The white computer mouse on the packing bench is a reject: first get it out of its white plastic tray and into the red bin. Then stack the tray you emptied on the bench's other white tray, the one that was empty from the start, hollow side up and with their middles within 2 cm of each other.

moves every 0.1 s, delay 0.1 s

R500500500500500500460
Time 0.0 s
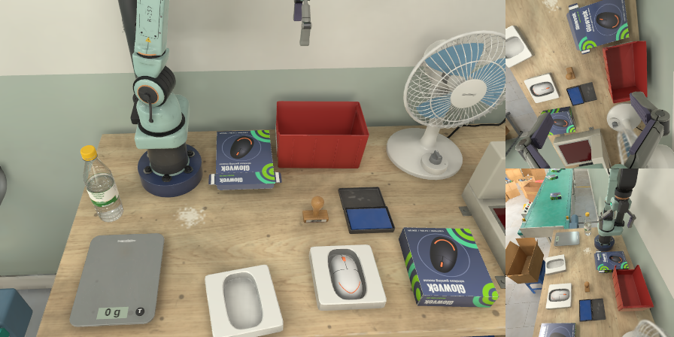C545 R524594441500600500495500600092e458559448

R504511493500496500460
R509529482501489501460
R515546471501482501460
R517555465501478502474
R518559462500476502500
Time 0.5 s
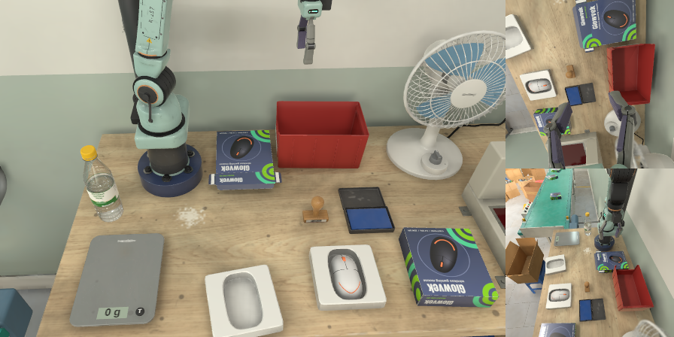C545 R528608432498600501477499597047e462560447

R517559461499476503500
R515559461498475503500
R514557462496475504500
R512556463495475504500
R510554463493475504500
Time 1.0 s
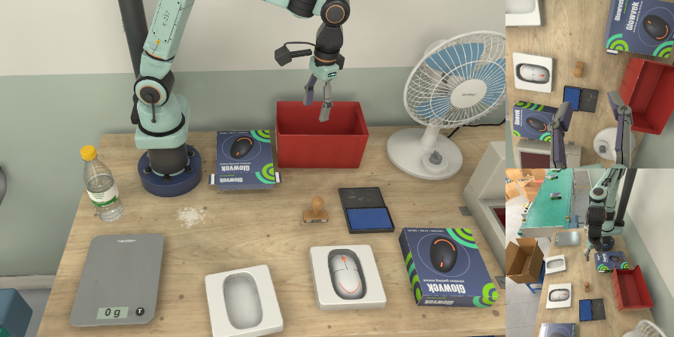C545 R534630417494600496446500584047e476565446

R509552464492476504500
R507551465492476504500
R506549466491476504500
R505548466491476504500
R504546467490476505500
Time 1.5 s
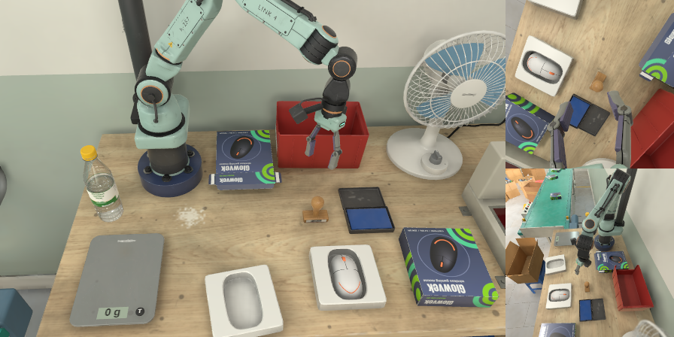C545 R537648405492598484424504564047e489573447

R503545467490477505500
R503543468490477504500
R502542469490477504500
R501541469489477504500
R500541470489477505500
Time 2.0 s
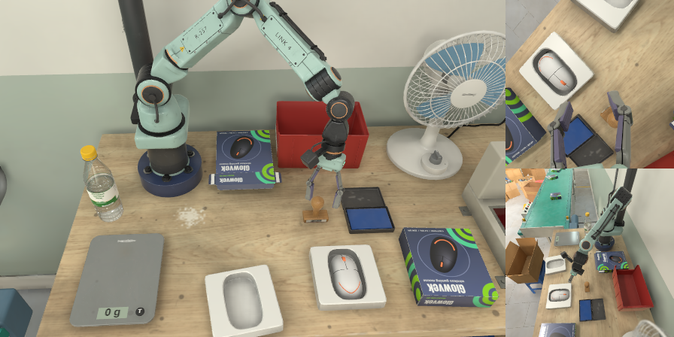C545 R538666393493595469407505537047e500583449

R500540470489477505500
R500539471489477505500
R499539471490477505500
R499538471490477505500
R499531477491481503500
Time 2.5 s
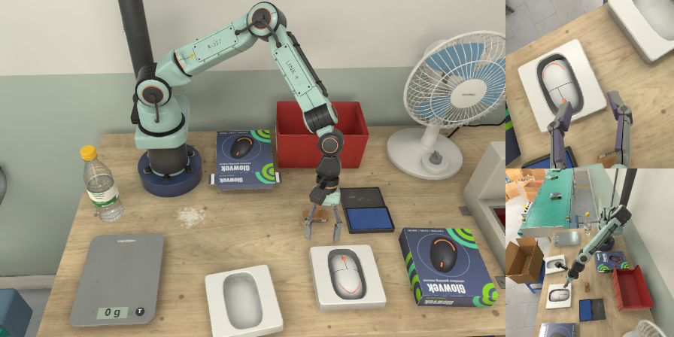C545 R538681381499589454400502506047e509596449

R499519486494488502500
hold
hold
hold
hold
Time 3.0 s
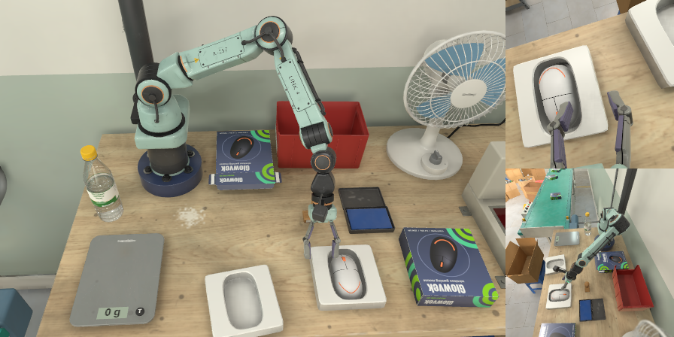C545 R538686377502587450400500495047e511600449

R500508499
R499515499
R499520499
R499521500
R500519500
R500516500
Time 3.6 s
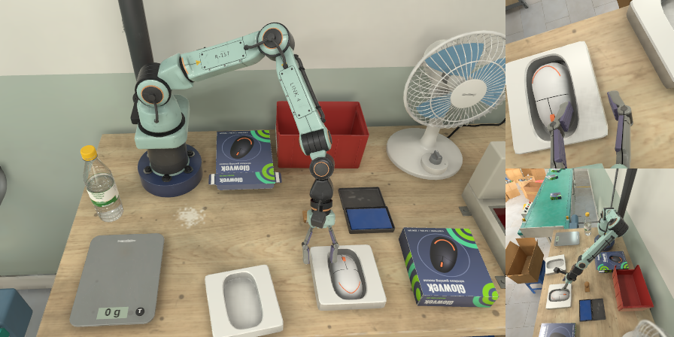C545 R537693377502587450400500495047e513605447

R500510500
hold
hold
R500502501501500500460
R500502501501500500460
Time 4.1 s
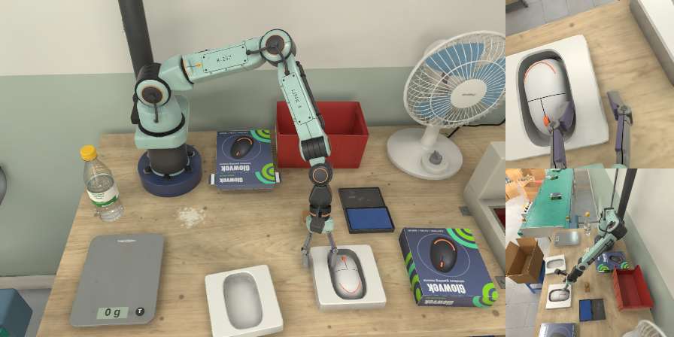C545 R538695377503586450400500495047e514606447

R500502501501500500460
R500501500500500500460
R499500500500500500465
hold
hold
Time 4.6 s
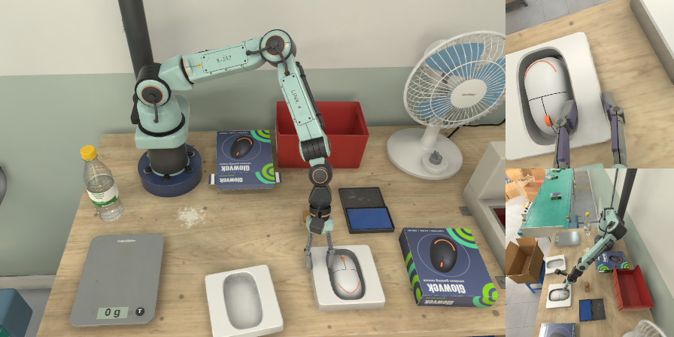C545 R537695377503587450400501495034e514606447

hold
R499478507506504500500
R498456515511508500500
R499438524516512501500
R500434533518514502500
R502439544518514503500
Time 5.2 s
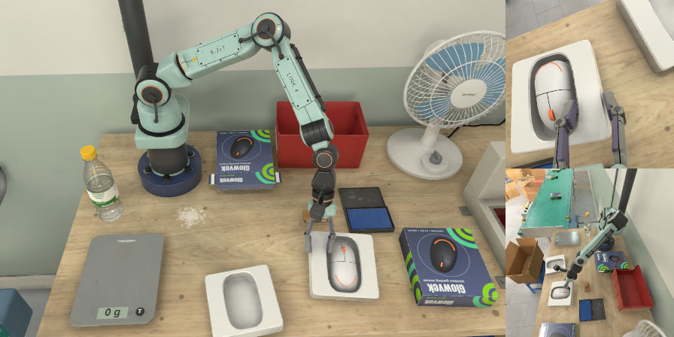C545 R537680383498593463400500506034e508593446

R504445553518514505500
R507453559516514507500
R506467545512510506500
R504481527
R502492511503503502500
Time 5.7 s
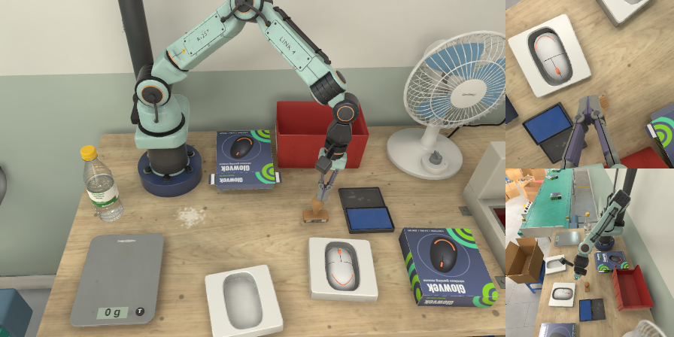C545 R539664401487598482403491520000e499582447

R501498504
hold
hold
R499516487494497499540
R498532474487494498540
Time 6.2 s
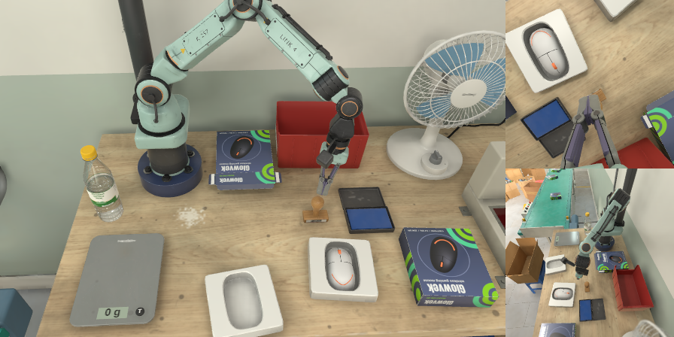C545 R539664402487597482403490521000e500582447

R496545465482492497540
R495548461480490497540
R494548461479489497539
R493544463480489497500
R494531473485491498500
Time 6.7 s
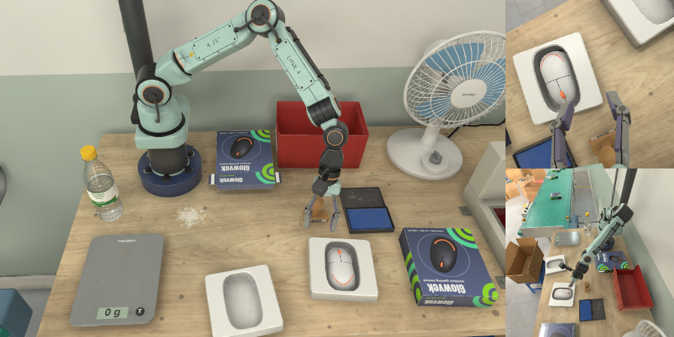C545 R537682388494590457401498511046e509595452

hold
hold
hold
R500501499499500500500
hold
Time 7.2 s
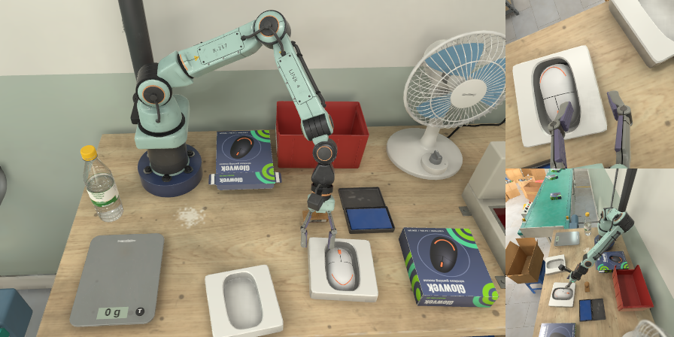C545 R536686384497587450400500506046e511599453

hold
R498508493
R496515488500500499500
R496519488
R498518492
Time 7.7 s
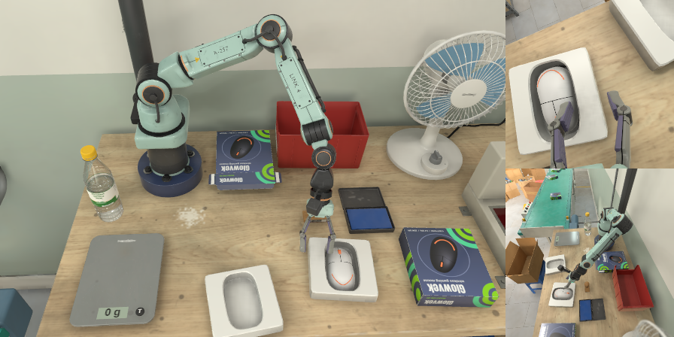C545 R536690381497587450400500506046e512602451

R505513496
R510507498
R510503499
hold
hold
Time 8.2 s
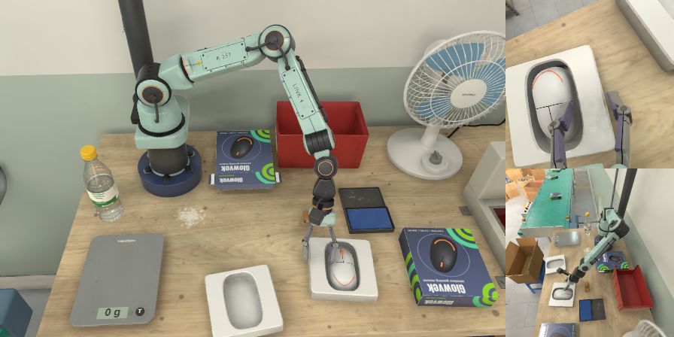C545 R538693380497587450400501506046e513605449

hold
hold
R497499507
R494499513500500501500
R494500513
R496504508
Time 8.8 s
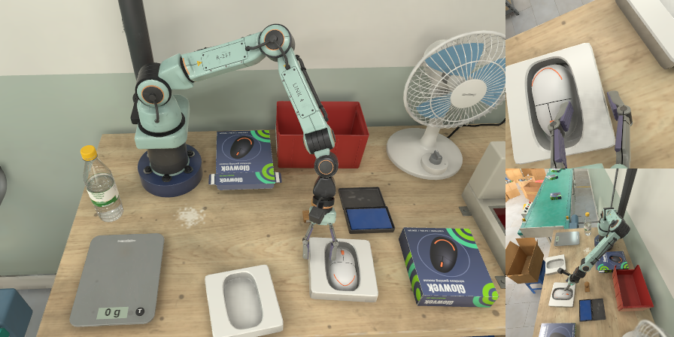C545 R537693382497587450400500506046e513604451

R498507504
R499509501
R499507500
hold
R500502500
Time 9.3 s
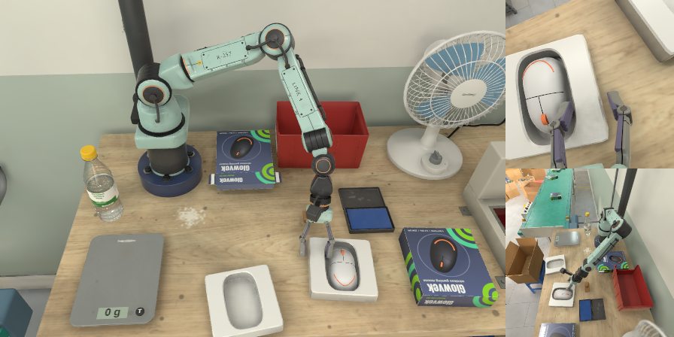C545 R536695384497587450400500506046e514605451

R500501500500500500460
R500500500500500500460
R500500500500500500460
hold
R500500500500500500465
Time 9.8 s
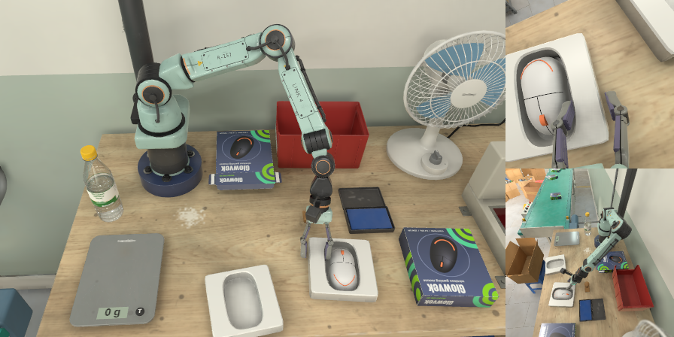C545 R536695384497587450400500506034e514605451

hold
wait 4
R499478505505503500500
R498456511511507500500
R498439519515510500500
R498435527517512501500
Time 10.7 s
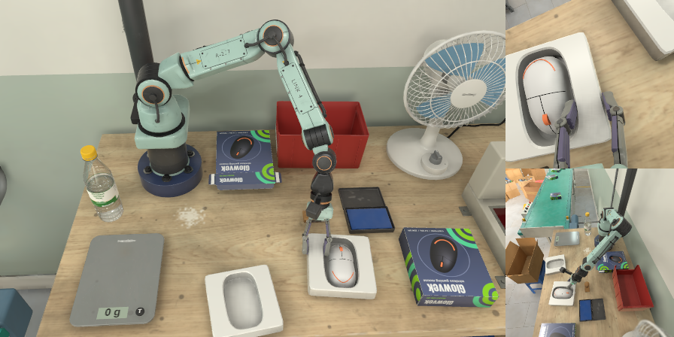C545 R536688385495590456401499510034e510597450

R501439538517513503500
R504445548517513505500
R507451556516512506500
R509456561515512507500
R511459563514512508500
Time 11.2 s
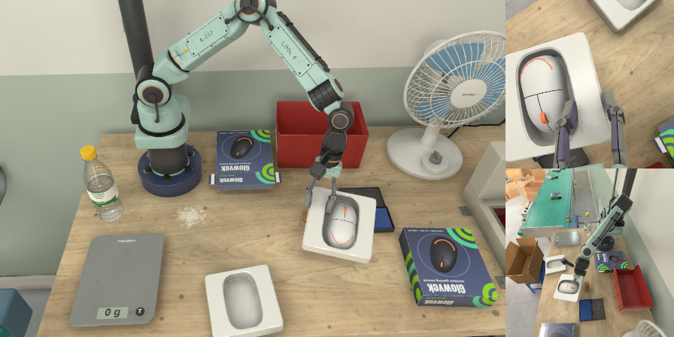C545 R537666402485596478404491526034e500582449

R512461565514511509500
R512463565513511509500
R511464566513511509500
R509465567512511508500
R507465568512510508500
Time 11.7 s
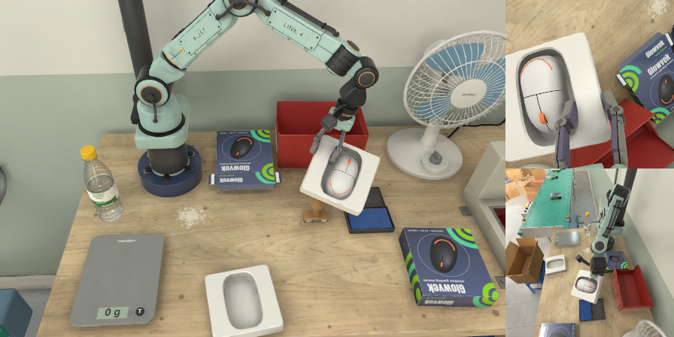C545 R542652427472596499411474536034e496578444

R505465568513510508500
R503466568514511508500
R501466569516511509500
R500468566516511509500
R500476549513508507500
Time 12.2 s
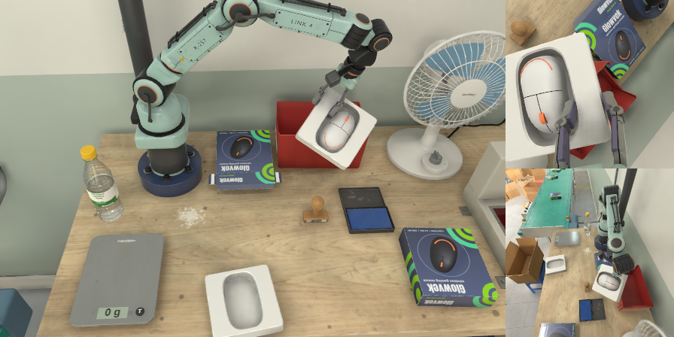C545 R543639454463591520420458542034e496580437

R500485528
hold
hold
hold
hold
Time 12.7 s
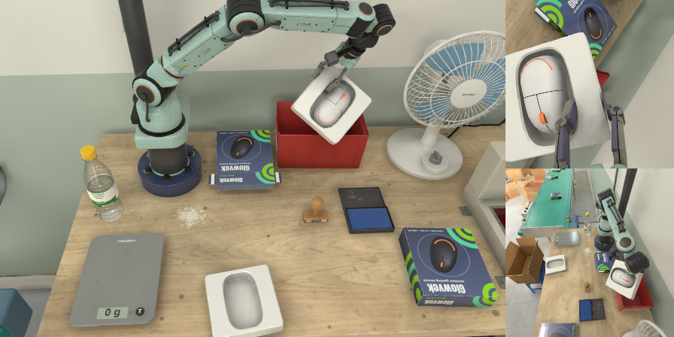C545 R543634463460586531425450542034e497582435

R500494518506503504500
R500491536511507508500
R501495547516509511500
R502504546519510512500
R504520537520510513500
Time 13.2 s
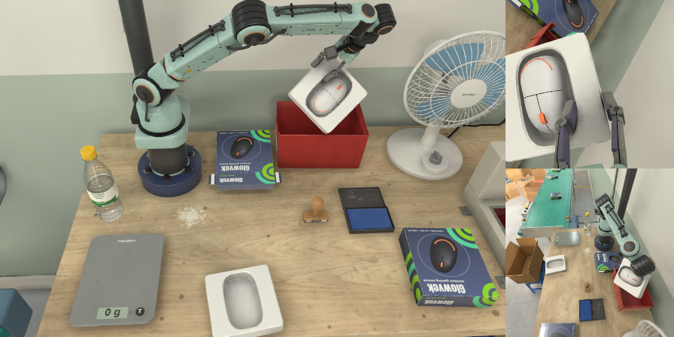C545 R543633475455577545433437540034e501588432

R506535526521510513500
R506549513521509513500
R507557502522509512500
R506556494522508510500
R505550489523507508500
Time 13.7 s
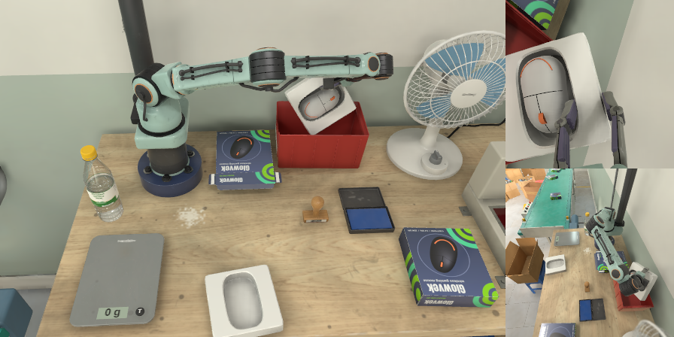C545 R546650481451552570450417526034e509609422

R504536486524506506500
R503523485525505504500
R501513485525505502500
R500507484525504501500
R499503483525504500500
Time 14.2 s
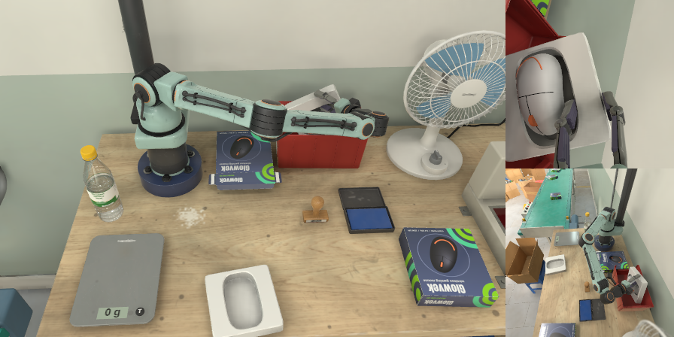C545 R547660475454523586456410500034e508630413

R498501483524504500500
R499501488518503500500
R499500493
hold
R500500499
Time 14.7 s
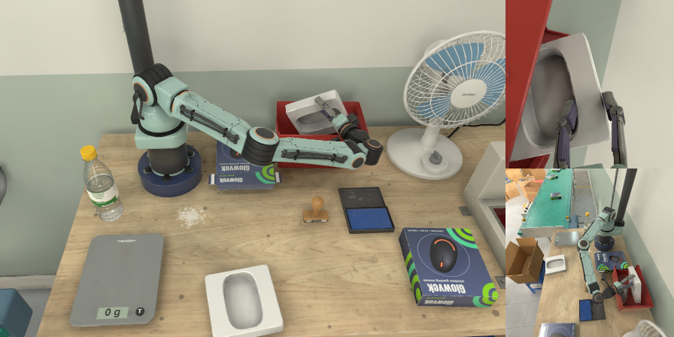C545 R546661471457503590455412482034e505641409

hold
hold
hold
hold
hold
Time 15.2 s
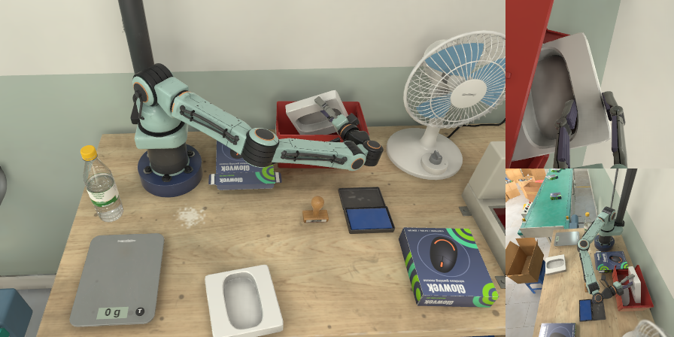C545 R546661471457503590455412482034e505641409

hold
R498487502494497495500
R496473505488494491500
R494462506483492487500
R493458507481491486500
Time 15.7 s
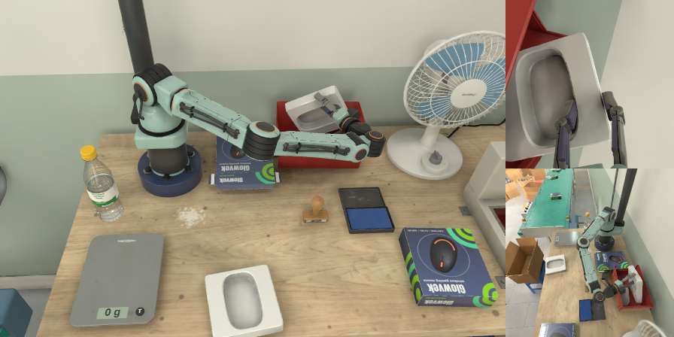C545 R546655472454515587450414488034e505632409

R492459505481491486500
R492460505481491486500
R491462502481492486500
R490463501481491486500
R489467497480491486500
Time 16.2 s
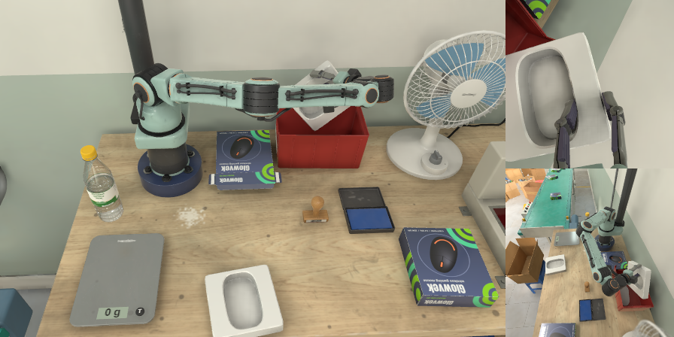C545 R542639473450546574434425502034e504608414

R489471493480491486500
R489477487480491486500
R489483481480491487500
R489493472479490488500
R489501465479490489500
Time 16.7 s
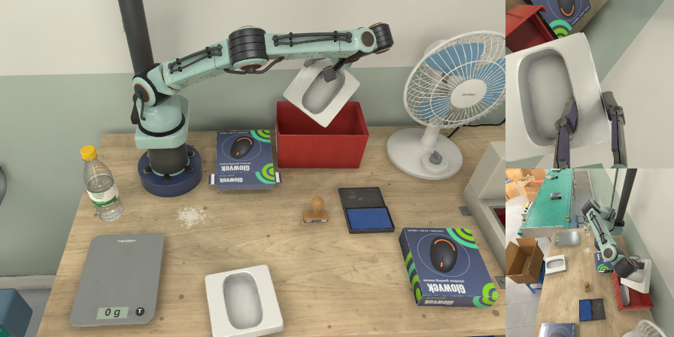C545 R538631467454574549420442512034e497588422

R489511455478489490500
R489517447478489491500
R488521440479489492500
R488523436481489493500
R486523433483490494500
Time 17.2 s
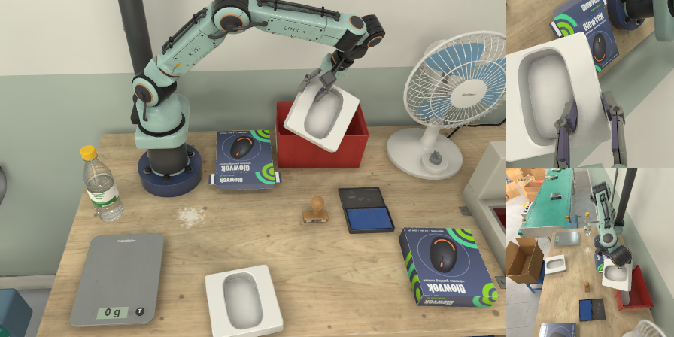C545 R534637448458588522412454514034e491576433

R485522431484490494500e495487541
R482521430486490494500
R480520429486490493500
R477520430487490492500
R474520432487490492500
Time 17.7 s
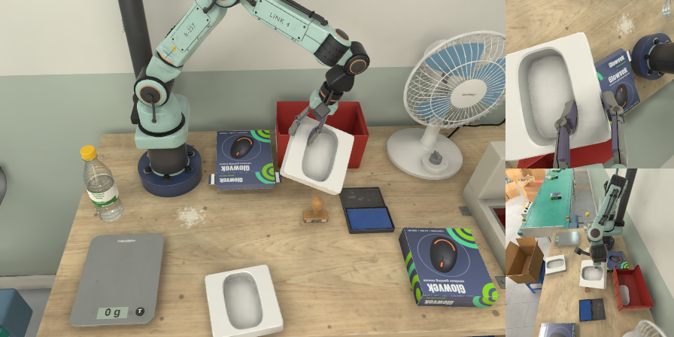C545 R527646421464593500407464510034e490573447

R471521434487490491500
R467521435487490490500
R464522437487490490500
R461522438487490489500
R458523440486489489500
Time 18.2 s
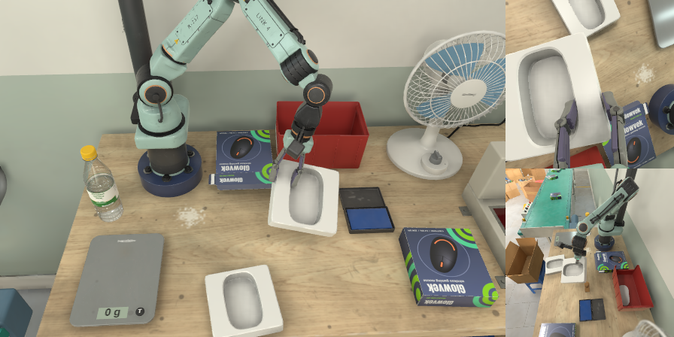C545 R514655396478596482402478502034e493576455

R456523442486489489500
R454524444486489489500
R452525446486489489500
R451527448487490490500
R452529452487490491500
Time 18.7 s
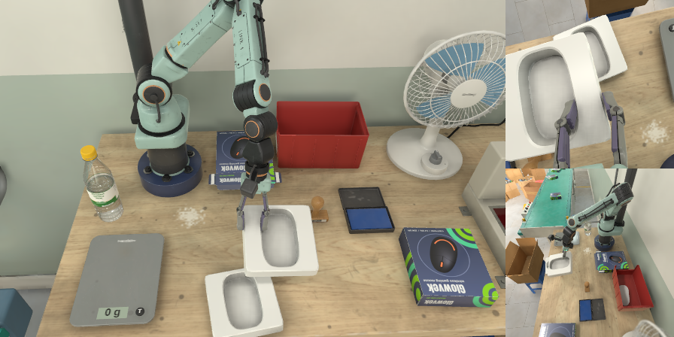C545 R497664374497593464401493490034e497579447

R463523465490493494500
R477515480
R489507492497498499500
hold
hold
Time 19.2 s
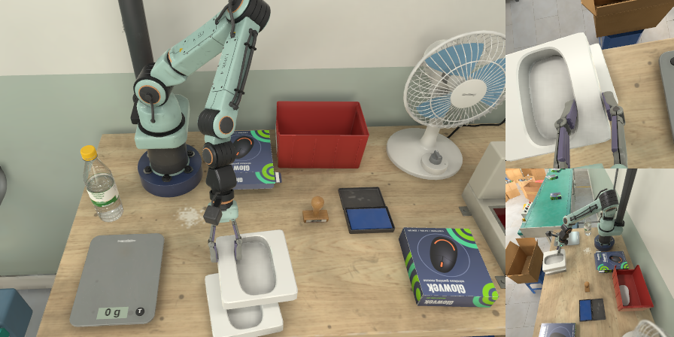C545 R488670365505589456401497484034e498583437

hold
R491513492498498499500
R483527485496497497500
R480538482495496497500
R483541485496497497500
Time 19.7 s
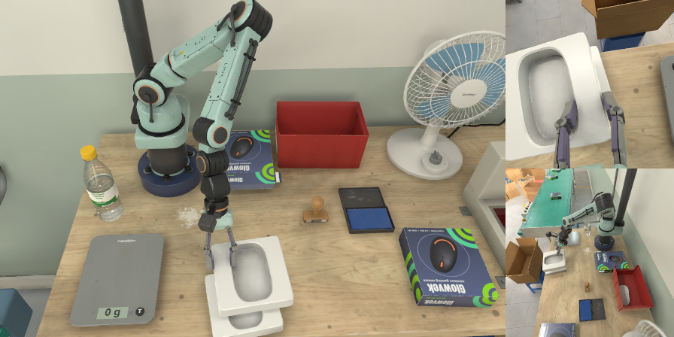C545 R483678361508588453402499481034e500587430

R490537491497498498500
R494530496
R498522499
R499515500
R500509500
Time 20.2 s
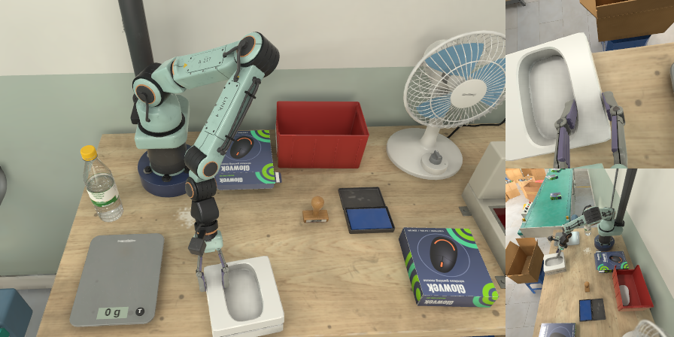C545 R481688360510587451402500480034e503597421

hold
hold
hold
hold
R500501500500500500518
hold
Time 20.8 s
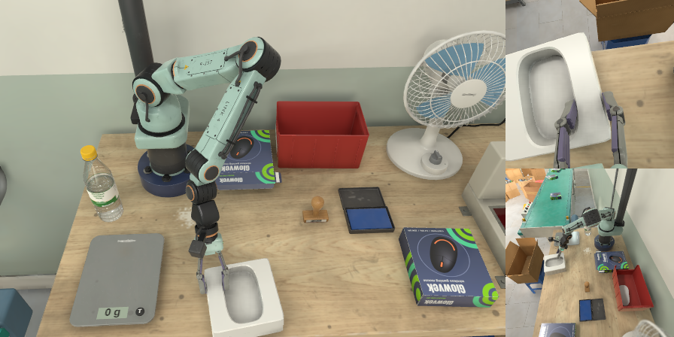C545 R481689360510586451402500480039e503598421

R500500500
hold
R500493500
R500482500
R500466501500500500540
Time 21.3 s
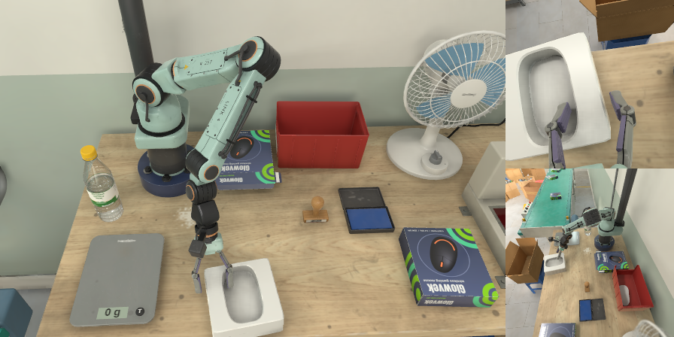C545 R481686360510586451402500480052e503596422

R499451504
R498440508e477452533
R498435512e471450541
R497445513e473459537
R498465510
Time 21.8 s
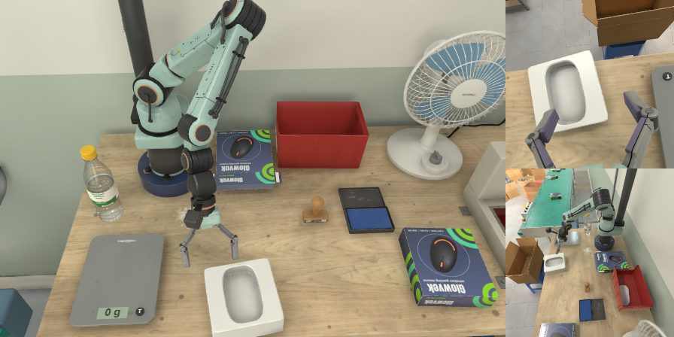C545 R481664363510586450402500480092e494579434

hold
hold
R500498500
hold
hold
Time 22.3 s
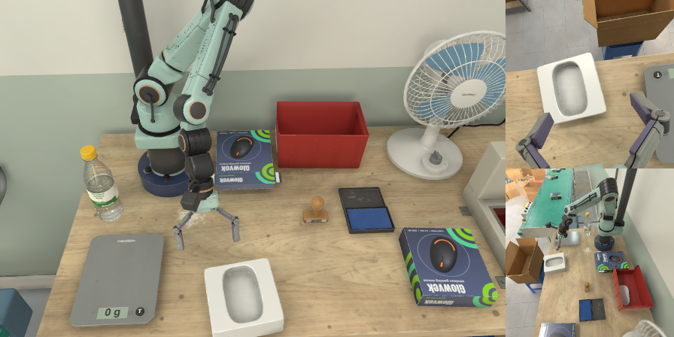C545 R481662364510586451402500480092e491576437

hold
hold
hold
hold
hold
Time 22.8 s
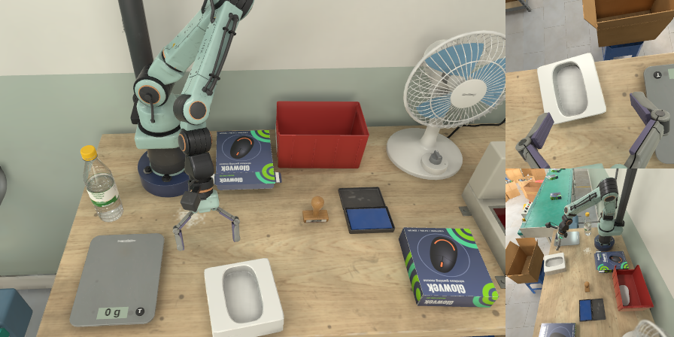C545 R481662364510586451402500480092e491576437

hold
hold
hold
hold
hold
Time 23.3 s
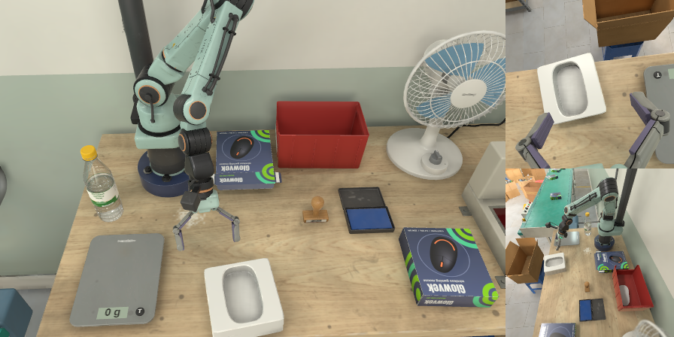C545 R481662364510586451402500480092e491576437

done
